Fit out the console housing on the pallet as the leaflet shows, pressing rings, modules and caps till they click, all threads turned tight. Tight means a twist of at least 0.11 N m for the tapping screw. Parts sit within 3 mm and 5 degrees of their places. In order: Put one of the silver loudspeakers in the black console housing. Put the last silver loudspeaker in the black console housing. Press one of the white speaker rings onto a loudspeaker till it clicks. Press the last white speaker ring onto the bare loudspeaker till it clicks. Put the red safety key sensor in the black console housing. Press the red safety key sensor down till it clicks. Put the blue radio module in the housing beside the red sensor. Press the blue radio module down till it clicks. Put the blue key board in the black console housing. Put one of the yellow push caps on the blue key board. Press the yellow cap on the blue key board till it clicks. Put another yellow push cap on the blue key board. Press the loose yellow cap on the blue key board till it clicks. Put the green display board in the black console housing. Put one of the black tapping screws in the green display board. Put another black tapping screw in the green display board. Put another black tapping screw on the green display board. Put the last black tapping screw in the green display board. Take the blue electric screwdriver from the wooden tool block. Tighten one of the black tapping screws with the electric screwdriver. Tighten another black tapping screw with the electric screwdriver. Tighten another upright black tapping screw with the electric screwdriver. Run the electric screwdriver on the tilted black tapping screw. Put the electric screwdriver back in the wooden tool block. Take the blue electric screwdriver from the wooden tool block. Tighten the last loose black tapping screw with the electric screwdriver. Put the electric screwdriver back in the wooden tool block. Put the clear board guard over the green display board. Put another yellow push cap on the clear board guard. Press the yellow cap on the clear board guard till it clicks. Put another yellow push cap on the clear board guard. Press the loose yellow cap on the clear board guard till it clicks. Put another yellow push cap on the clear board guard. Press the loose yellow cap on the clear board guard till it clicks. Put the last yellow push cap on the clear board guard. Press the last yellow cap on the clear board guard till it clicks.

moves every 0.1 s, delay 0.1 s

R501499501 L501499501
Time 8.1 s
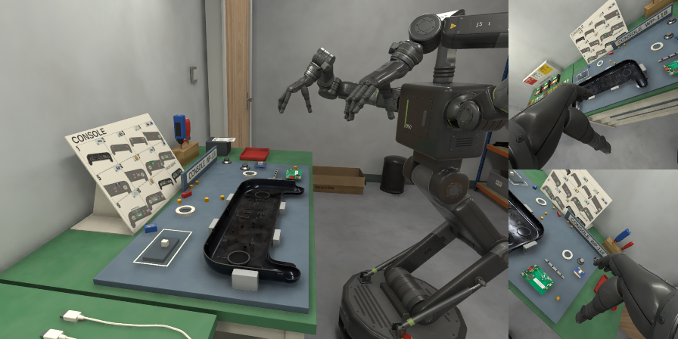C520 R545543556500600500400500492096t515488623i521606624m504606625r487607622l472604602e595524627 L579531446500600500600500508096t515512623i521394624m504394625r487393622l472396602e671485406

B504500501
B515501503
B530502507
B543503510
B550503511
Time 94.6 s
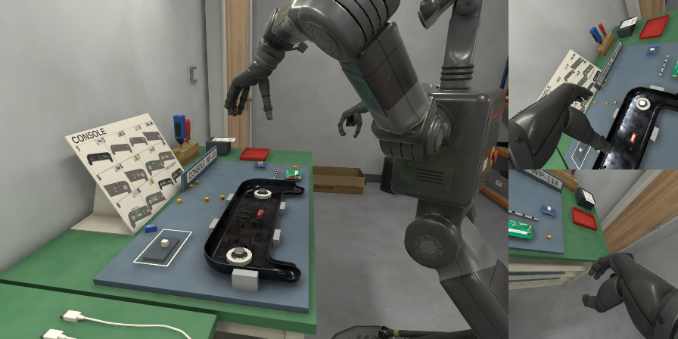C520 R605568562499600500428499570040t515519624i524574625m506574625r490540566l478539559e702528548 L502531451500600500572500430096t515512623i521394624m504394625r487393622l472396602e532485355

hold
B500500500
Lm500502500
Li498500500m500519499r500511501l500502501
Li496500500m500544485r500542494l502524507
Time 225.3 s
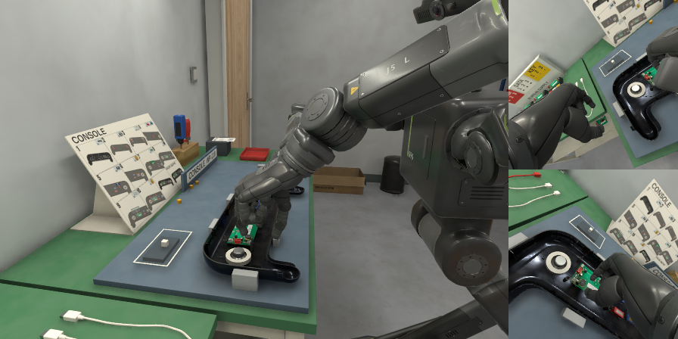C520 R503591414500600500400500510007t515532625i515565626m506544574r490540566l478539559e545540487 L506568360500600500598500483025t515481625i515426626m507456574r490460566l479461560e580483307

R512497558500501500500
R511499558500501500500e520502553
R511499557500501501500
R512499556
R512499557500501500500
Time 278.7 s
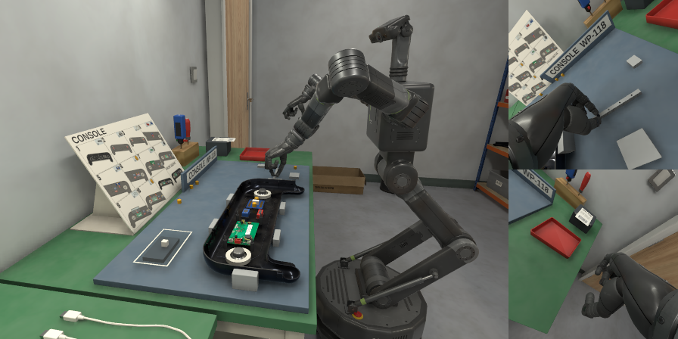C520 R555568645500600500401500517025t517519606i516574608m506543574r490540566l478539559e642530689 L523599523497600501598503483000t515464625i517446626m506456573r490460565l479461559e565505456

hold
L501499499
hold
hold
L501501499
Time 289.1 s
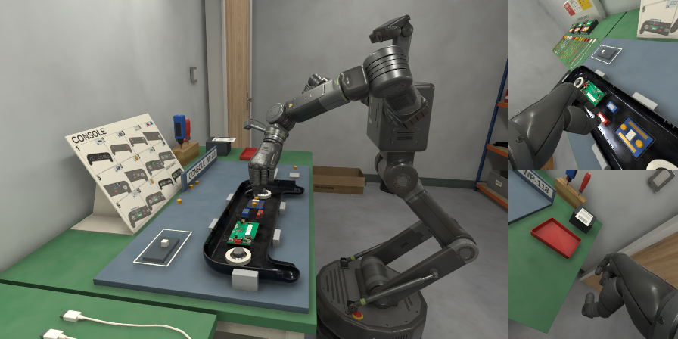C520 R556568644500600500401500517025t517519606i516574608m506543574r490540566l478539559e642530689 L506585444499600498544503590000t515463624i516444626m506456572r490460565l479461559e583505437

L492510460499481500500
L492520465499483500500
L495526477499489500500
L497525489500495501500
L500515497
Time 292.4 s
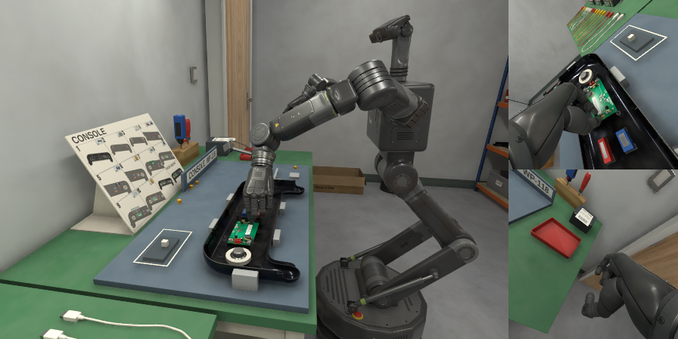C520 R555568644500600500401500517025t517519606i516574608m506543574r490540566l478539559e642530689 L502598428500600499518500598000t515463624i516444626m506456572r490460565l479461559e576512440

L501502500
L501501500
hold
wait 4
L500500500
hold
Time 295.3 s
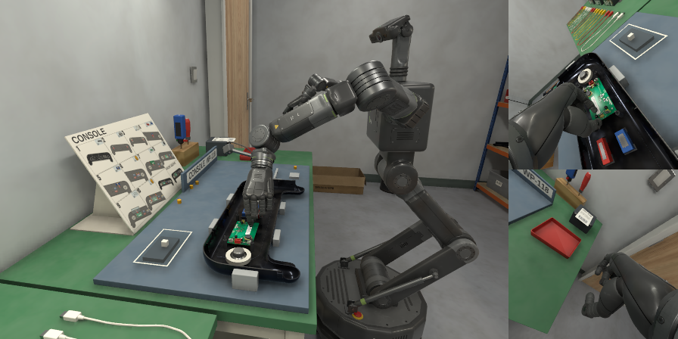C520 R555568644500600500401500517025t517519606i516574608m506543574r490540566l478539559e642530689 L502599428500600499518500598006t515468625i516438626m506456574r490460566l479461559e575513440

L508481518500512500500t500509500
L511486524500517500500
L512487528501519500500
L512488528501519500500
L512488528500519500500
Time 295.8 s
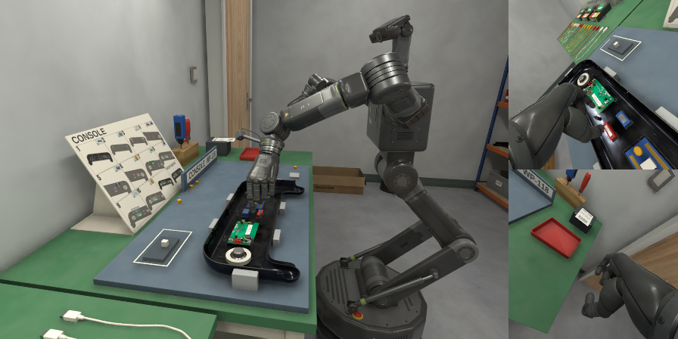C520 R556568644500600500401500517025t517519606i516574608m506543574r490540566l478539559e642530689 L506591436500600500538500592024t515480625i515426626m506456574r490460566l479461559e583508435

L512488528500520500500
L511487528500520500500
L512488528500519500500
L512488529500519500500
L512488528501519499500
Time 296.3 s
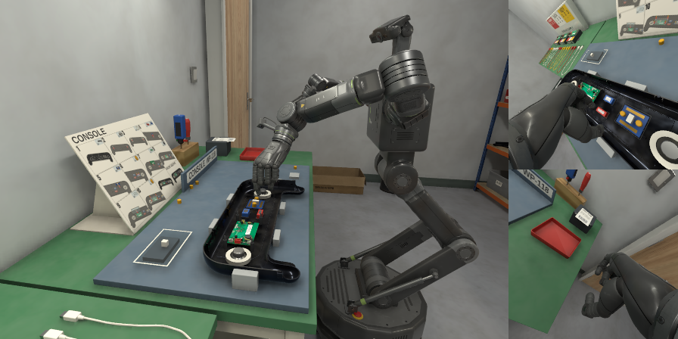C520 R556568644500600500401500517025t517519606i516574608m506543574r490540566l478539559e642530689 L512585451500600499567501575025t515480625i515426626m506456574r490460566l479461559e591507430

L511488528501520499500
L511488528500520500500
L511488528500519500500
L511488528500519500500e509504494
L511488528501519500500
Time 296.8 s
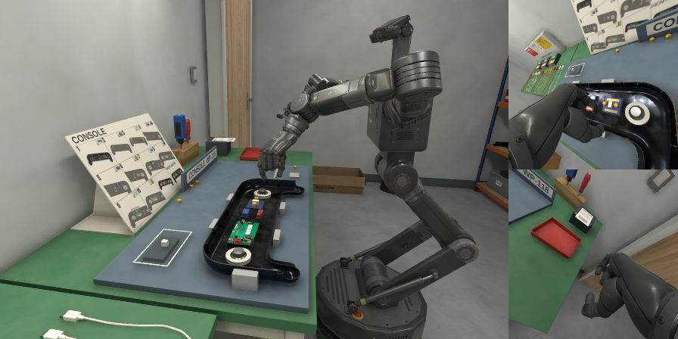C520 R556568644500600500401500517025t517519606i516574608m506543574r490540566l478539559e642530689 L517579465500600499588500548025t515480625i515426626m506456574r490460566l479461559e597507427

L511488528501519500500
L512488528500520500500
L512488528500520500500
L511488528501519500500
L511488528501519499500
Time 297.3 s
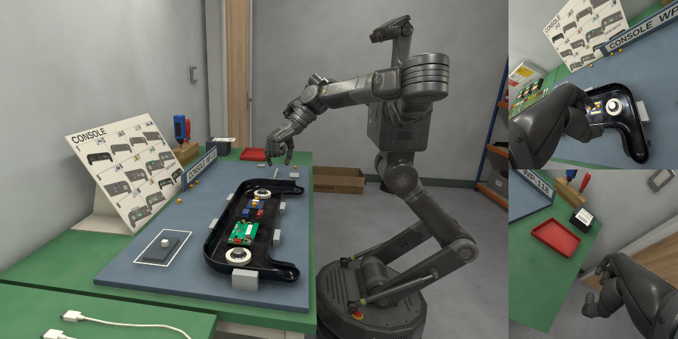C520 R556568644500600500401500517025t517519606i516574608m506543574r490540566l478539559e642530689 L523573479500600499599500516025t515480625i515426626m506456574r490460566l479461559e600508426

L511489527500519499500
L509490523500516500500
L507492518501512500500
L504495511501508500500
L502497505
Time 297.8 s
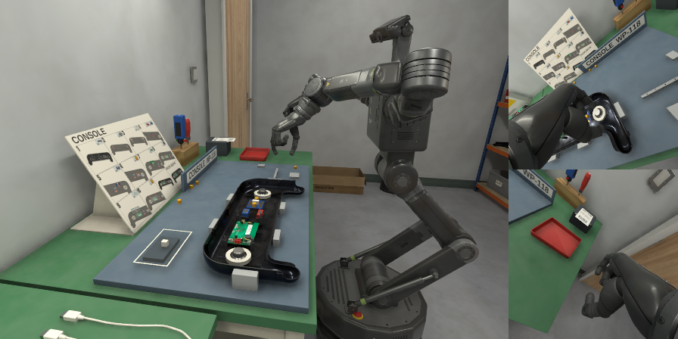C520 R556568645500600500401500517025t517519606i516574608m506543574r490540566l478539559e642530689 L528568491500600500599500487025t515480625i515426626m506456574r490460566l479461559e600505426

hold
hold
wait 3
L499501499
hold
hold
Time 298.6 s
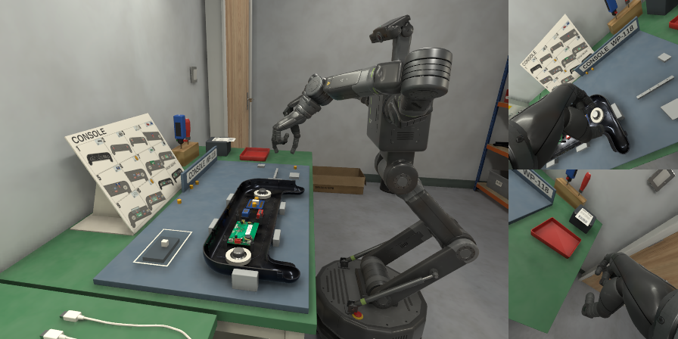C520 R556568645500600500401500517025t517519606i516574608m506543574r490540566l478539559e642530689 L528568492500600500599500484025t515480625i515426626m506456574r490460566l479461559e601505426

hold
hold
B500500504
B500500512
B500500521
B500500530
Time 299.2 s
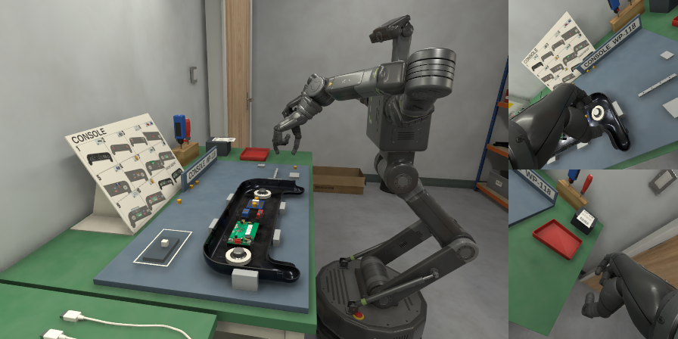C520 R554568642500600500401500515025t517519606i516574608m506543574r490540566l478539559e640530689 L530568489500600500599500486025t515480625i515426626m506456574r490460566l479461559e602505426

B500500537
B499500545
B499500552
B500500558
B500500565
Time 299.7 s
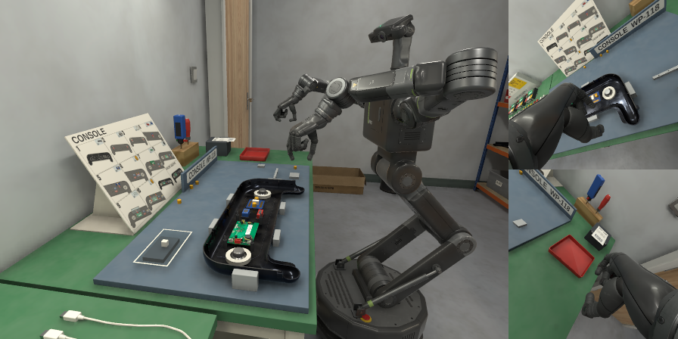C520 R540568626500600500400500498025t517519606i516574608m506543574r490540566l478539559e620530687 L542568472500600500600500502025t515480625i515426626m506456574r490460566l479461559e622505421

B500501571
B499501575
B499500576
B499500580
B500500583
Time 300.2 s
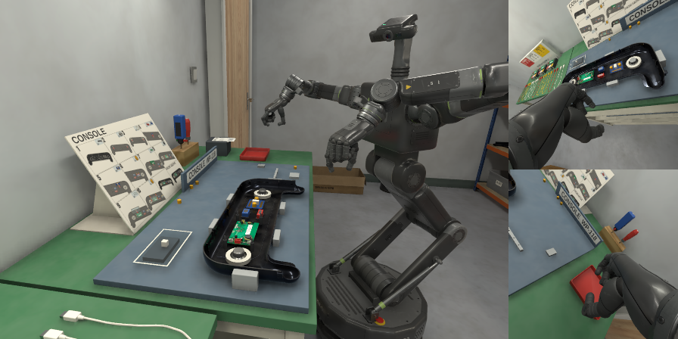C520 R524568594500600500404500471025t517519606i516574608m506543574r490540566l478539559e585530675 L567568446500600500596500529025t515480625i515426626m506456574r490460566l479461559e657505419

B500500583
B500500582
B499500581
B499500579
B499501577
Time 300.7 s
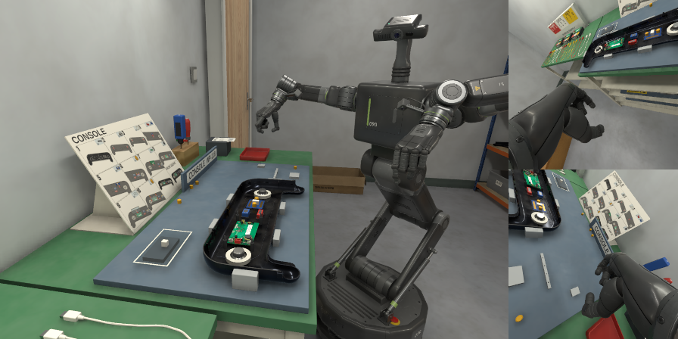C520 R517568555500600500418500443025t517519606i516574608m506543574r490540566l478539559e550530650 L603568427500600500582500557025t515480625i515426626m506456574r490460566l479461559e698506429

B500501573
B500500567
B500500563
B499500558
B499500550
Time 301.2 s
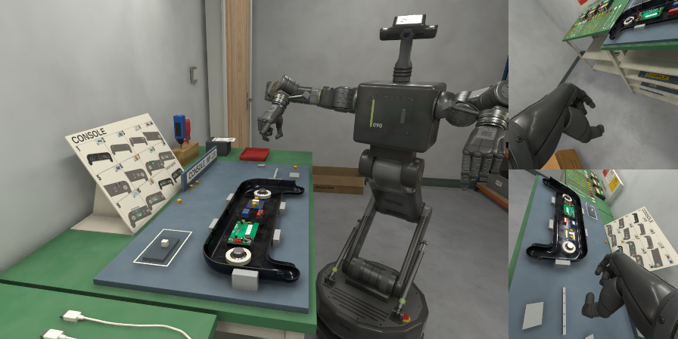C520 R520568521500600500435500424025t517519606i516574608m506543574r490540566l478539559e528530621 L637568420500600500564500577025t515480625i515426626m506456574r490460566l479461559e729506447

B500500542
B500500535
L499499500500500499500 B500500527
B500500519
L500499500 B500500509
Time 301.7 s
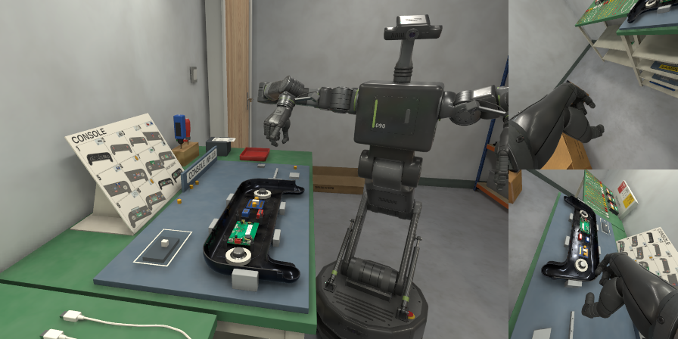C520 R526568504500600500447500415025t517519606i516574608m506543574r490540566l478539559e518530601 L656568421500600500553500585025t515480625i515426626m506456574r490460566l479461559e744505462

hold
hold
hold
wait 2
Rt500498504i500503506m500500504r500500501
Rt501491513i500513515m499502521r500498512l501498506
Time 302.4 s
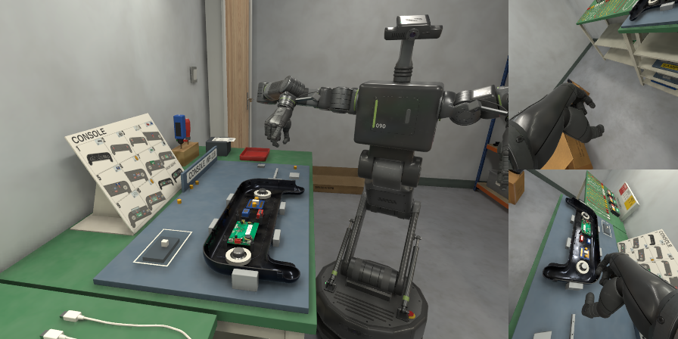C520 R526568504500600500447500415026t517519607i516575609m506543575r490540566l478539559e518530600 L657568421500600500552499585025t515480625i515426626m506456574r490460566l479461559e745505462

Rt500480517i502524516m498523542r498509538l501500526
Rt500473511i504525508m498555543r497542553l497524545
Rt500480504i505515502m499553527r496567539l492559537
Rt498490500i503506499m500536508r499550516l493562515
Rt498496499m500517500r501526500l496539496
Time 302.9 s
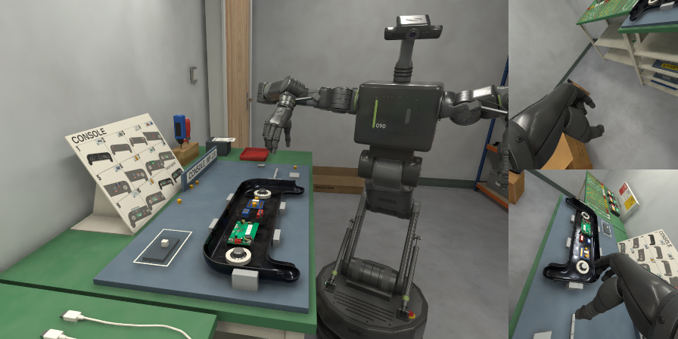C520 R526568504500600500447500415095t517490624i520605624m504595626r487591624l473579609e518530600 L657568421500600500552500585025t515480625i515426626m506456574r490460566l479461559e745505462

Rr501510498l500514495
R499498500t499504501i500499500m500498499r500500499l501489505
R497489501500501500500t500509501i500494500m500489500r500492499l501493503
R492478503500502500500t500514501i500492500m500488500r500489500l500494503
R482468510500505500500t500512500i500493499m500488500r500489500l500496501
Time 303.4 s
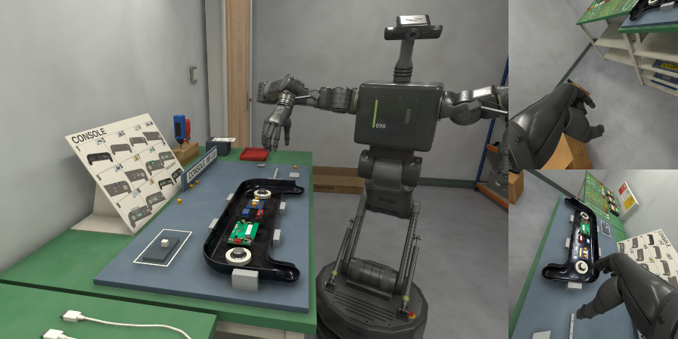C520 R525566504500600500446500416087t515495625i521596627m504598625r488598622l473593608e518530600 L657568421500600500552499585025t515480625i515426626m506456574r490460566l479461559e745505462

R472465520500509500500t500509500i500492499m500495500r500495500l500496501
R462470528500512500500i500498500m500495500r500496500
R457480532500514500500i500496500m500496500r500496500
R454489534500515500500t500503500i501500500m500499500r500496500
R453494535501515500500t499501500m500498500r500499500
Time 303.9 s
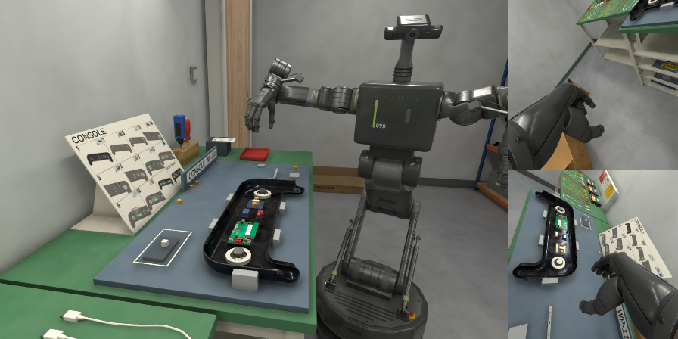C520 R506552517500600499430500429065t515507625i521588626m504587625r488588622l473589609e521531609 L657568421500600500552500585025t515480625i515426626m506456574r490460566l479461559e745505462

R453496535501515500500m500499500r500499500
R453496535500516500500t500501500i500499500m500498500
R453496535500516500500t500501500i499500500m500499500
R454496535500515501500t500502500i499499500
R453496535501515501500t500499500i500498500
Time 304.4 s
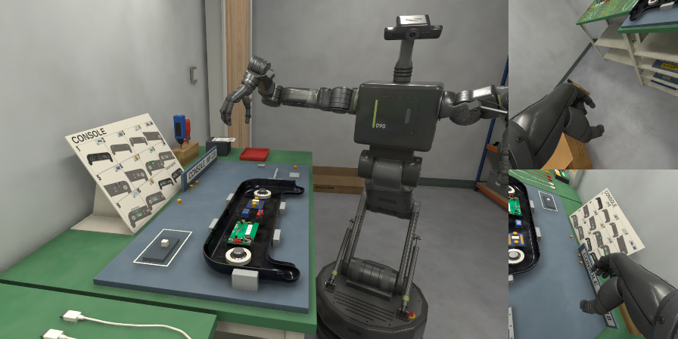C520 R485550533501600499415500447064t515508625i521588626m504586625r488587622l473589609e524533616 L657568421500600500552500585025t515480625i515426626m506456574r490460566l479461559e745505462

R453496534501516501500
R454496533500515500500
R454496534500515500500
R453496534500515501500
R453495534501516501500
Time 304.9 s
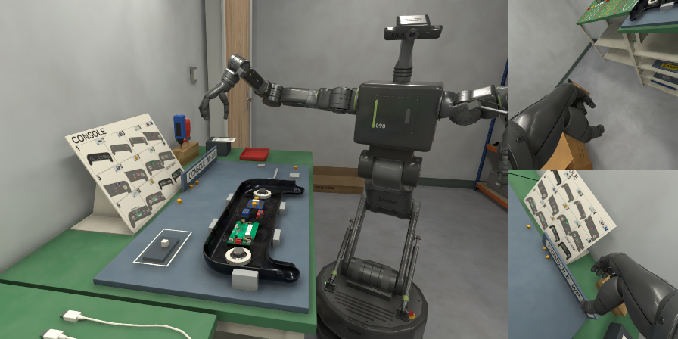C520 R461549551501600500404501471063t515508625i521586626m504586625r488587622l473589609e525533617 L657568421500600500552500585025t515480625i515426626m506456574r490460566l479461559e745505462

R454495534501516501500
R454495533500515501500
R454495533500515501500
R454495533501515501500e490488477 Le500500500
R454495532501515501500
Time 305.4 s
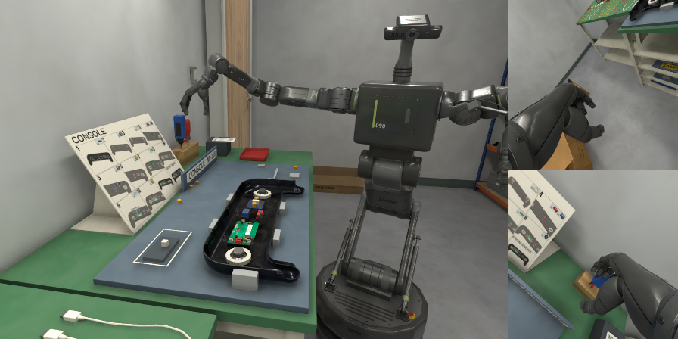C520 R438547569501600499400501498063t515508625i521586626m504586625r488587622l473589609e522531611 L657568421500600500552500585025t515480625i515426626m506456574r490460566l479461559e745505462

R455494532500515501500
R461501528500513501500
R467508523501511501500
R480517513501507502500
R492525504
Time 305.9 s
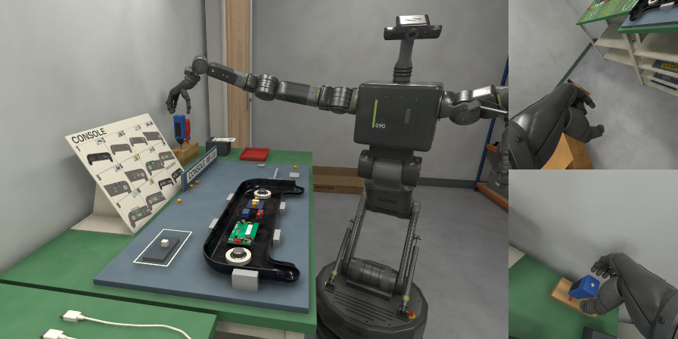C520 R418549584502600499402502520063t515508625i521586626m504586625r488587622l473589609e516523593 L657568421501600500553500585025t515480625i515426626m506456574r490460566l479461559e745505462

R498528501
R500525500
R501514499500500500500
R502505498
hold
